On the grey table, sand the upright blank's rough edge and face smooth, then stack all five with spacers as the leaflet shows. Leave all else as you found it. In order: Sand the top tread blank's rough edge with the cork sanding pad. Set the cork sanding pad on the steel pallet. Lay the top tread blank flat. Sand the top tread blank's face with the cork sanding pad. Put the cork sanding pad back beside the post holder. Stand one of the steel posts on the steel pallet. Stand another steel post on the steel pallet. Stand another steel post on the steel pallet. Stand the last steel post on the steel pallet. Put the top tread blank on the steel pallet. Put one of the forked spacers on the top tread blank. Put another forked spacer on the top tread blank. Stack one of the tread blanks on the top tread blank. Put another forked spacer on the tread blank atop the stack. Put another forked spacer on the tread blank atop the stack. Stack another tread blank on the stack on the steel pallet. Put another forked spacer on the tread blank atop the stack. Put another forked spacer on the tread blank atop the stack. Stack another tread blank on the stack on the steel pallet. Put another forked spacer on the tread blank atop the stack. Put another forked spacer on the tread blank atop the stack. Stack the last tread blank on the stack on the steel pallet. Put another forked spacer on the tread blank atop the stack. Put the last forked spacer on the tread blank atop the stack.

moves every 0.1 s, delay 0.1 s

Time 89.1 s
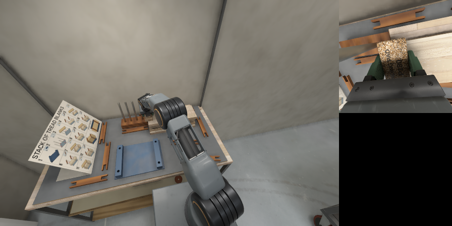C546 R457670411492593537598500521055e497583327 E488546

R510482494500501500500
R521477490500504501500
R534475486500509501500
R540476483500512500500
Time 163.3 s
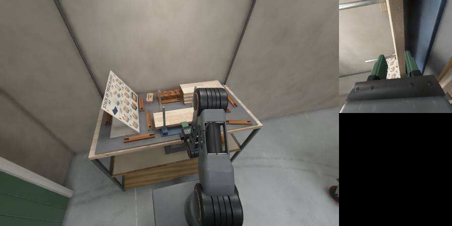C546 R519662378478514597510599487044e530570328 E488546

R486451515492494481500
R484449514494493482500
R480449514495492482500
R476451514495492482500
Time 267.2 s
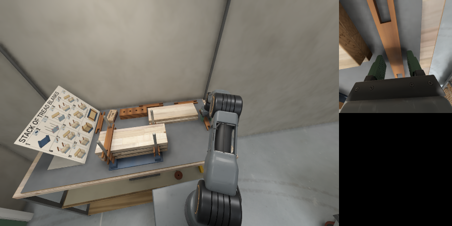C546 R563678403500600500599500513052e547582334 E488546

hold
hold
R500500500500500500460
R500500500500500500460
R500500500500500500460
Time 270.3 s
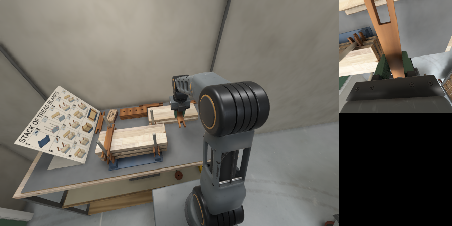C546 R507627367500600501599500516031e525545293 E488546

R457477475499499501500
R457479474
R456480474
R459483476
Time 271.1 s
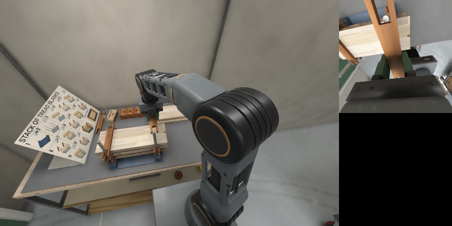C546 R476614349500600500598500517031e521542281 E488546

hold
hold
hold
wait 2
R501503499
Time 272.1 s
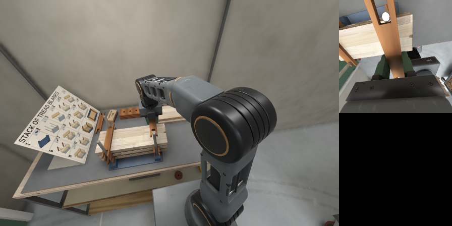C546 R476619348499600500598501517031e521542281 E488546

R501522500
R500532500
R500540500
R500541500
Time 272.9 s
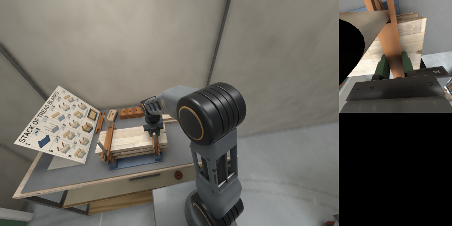C546 R476644348499600500598501517031e515546290 E488546

R500502500
hold
hold
hold
R500500500500500500511
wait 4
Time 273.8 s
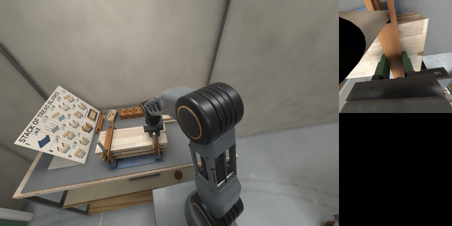C546 R476645348499600500598501517033e514546291 E488546

hold
hold
hold
R500490500
R500479502501500501540
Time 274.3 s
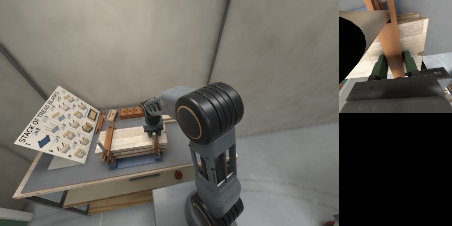C546 R476645348499600500598501517042e514546291 E488546

R499470513502501502540
R498469526504502502540
R499474541505503502540
R501481551505503502538
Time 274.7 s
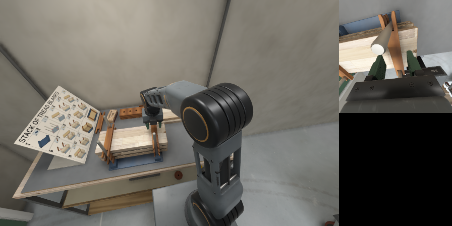C546 R476633355497600504599502516056e517545289 E488546

R502489556505502502500
R503496558506500502500
R506503557507499502500
R508510556507498502500
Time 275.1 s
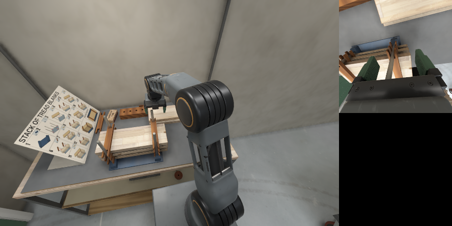C546 R477628379494599512599504514089e514550300 E488546

R511518554508497501500
R513523552508497500500
R516526550508498500500
R518528548507498500500
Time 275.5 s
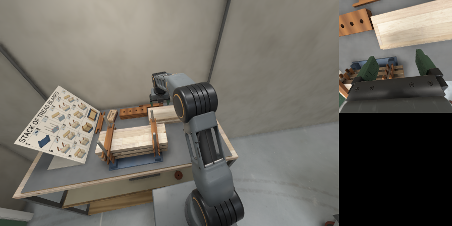C546 R482636402492597521598504518089e513559314 E488546

R519529547507499500500
R519529547508500500500
R520529547509500500500
R520528546508501500500
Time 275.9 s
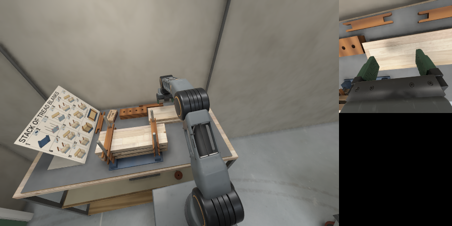C546 R490648422492595531598502519089e514572327 E488546

R518527543508501501500
R515526538508501501500
R510523524505501500500
R504519510
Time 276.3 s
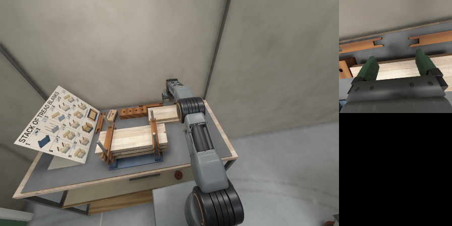C546 R497659439492591541598500518089e517590337 E488546

R500511502
R500504500501500500500
hold
hold
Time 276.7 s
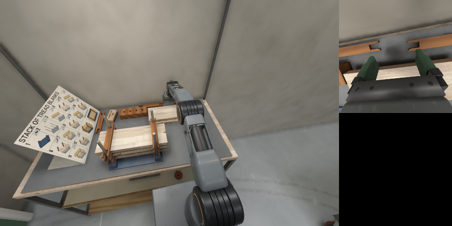C546 R498663440492591542598500518089e517595339 E488546

hold
R499507500
R499514500
R499520499
R500519498
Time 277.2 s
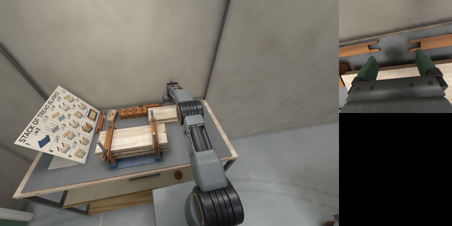C546 R497666440493591541598500518089e517596340 E488546

R502514491499501500500
R503506485497501500500
R503500482496500499500
R503500482496500499500
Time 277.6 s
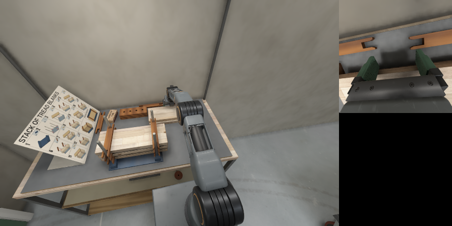C546 R498671437493591540599500517089e517595339 E488546

R503500484
R502500487498500500500
R501500492
hold
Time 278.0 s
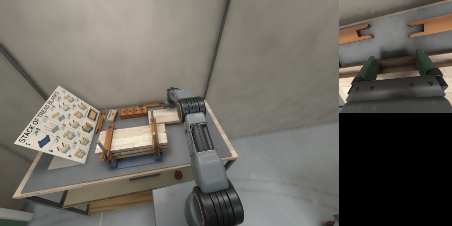C546 R499671430494593536599500517089e517589337 E488546

R500501501
R500502504
hold
hold
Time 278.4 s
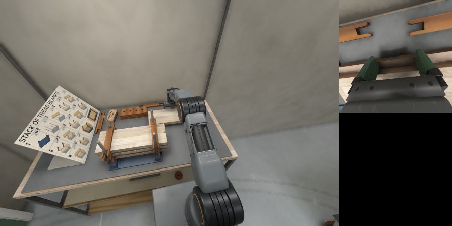C546 R499672430494593536599500517089e517589338 E488546

R500499500
hold
hold
hold
R500502500
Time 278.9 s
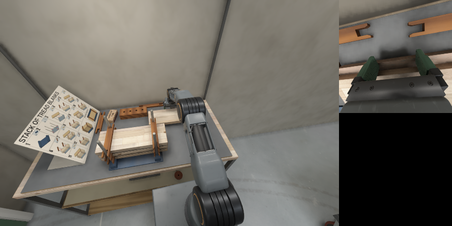C546 R499672430494593536599500517089e517590338 E488546

R500505499
R500506498
R500508498
R500511498499500500500
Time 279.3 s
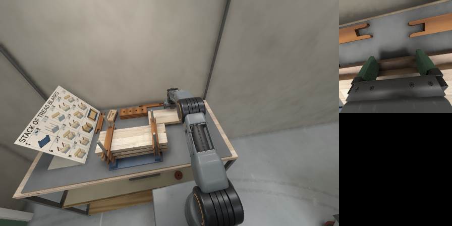C546 R499672431494593537599500517089e517590338 E488546

R500512498
R503514499
R508514500
R517515501
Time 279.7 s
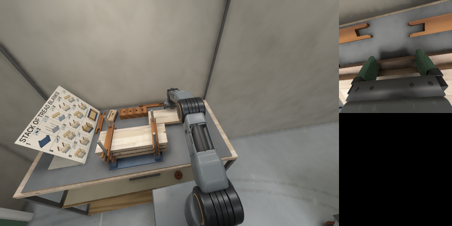C546 R499672431494593537599500517089e517590338 E488546

R527515503
R534515504
R535515505
R534515505
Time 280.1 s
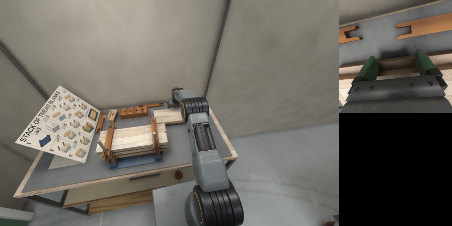C546 R508672433494593537599500517089e521590339 E488546

R533515504
R532515504
R533515504
R529515504
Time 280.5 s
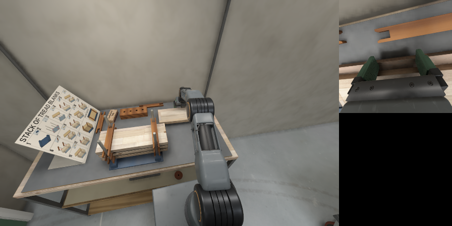C546 R520672435494593537599500517089e527591340 E488546

R523516503
R516516502
R510515500
hold
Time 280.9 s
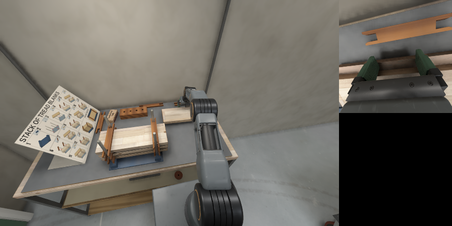C546 R527672436494593536599500517089e531593341 E488546

R505515499
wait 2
R502503501
hold
R500503508498499500500
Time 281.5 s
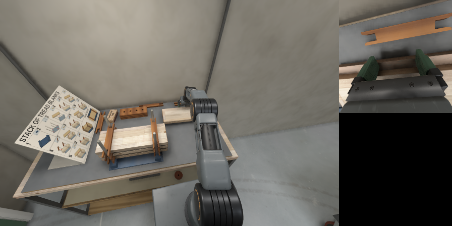C546 R527672436494593536599500517089e531593340 E488546

R497503515497499500500
R495507517497499500500
R494512512498499500500
R497517504499499500500
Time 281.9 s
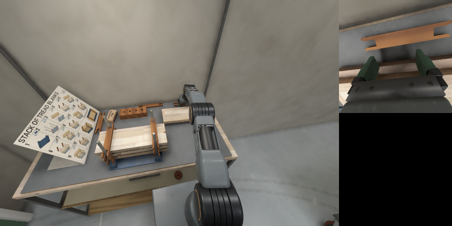C546 R526673440494595532598500517089e530602343 E488546

R500514496
R503509486499500500500
R506507475496500499500
R509506465493500498500
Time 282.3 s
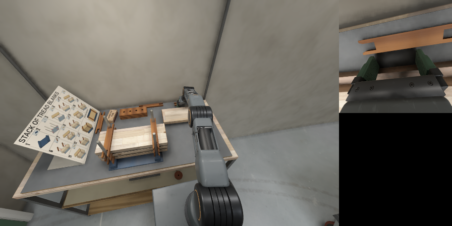C546 R525678439494595531598501518089e530605343 E488546

R509506461491500498500
R509506457490499498500
R509506456491499498500
R509505456491500498500
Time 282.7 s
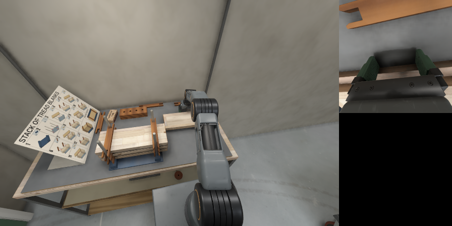C546 R529678424495598520598501518090e531591339 E488546

R509505456490500498500
R509505456490500497500
R509504457491499497500
R509504458493499498500
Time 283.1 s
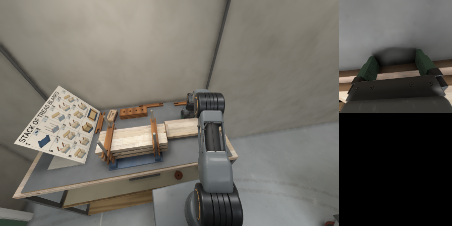C546 R532679407498600507598501517089e532580335 E488546

R509503457494500499500
R508503457496500499500
R508502458
R508502458
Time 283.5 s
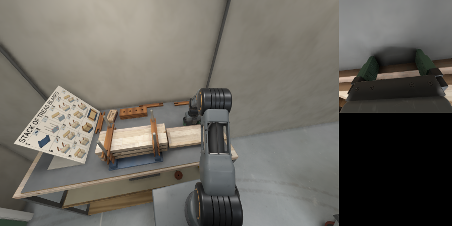C546 R535680390499600500598501518090e533572329 E488546

R508502458499500499500
R507502459
R507502459
R507502458
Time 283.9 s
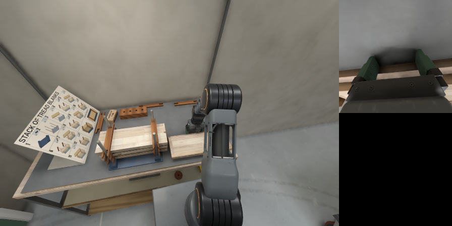C546 R538680374499600499598501518090e535564322 E488546

R507502460
R505502468
R504502477
R503502484
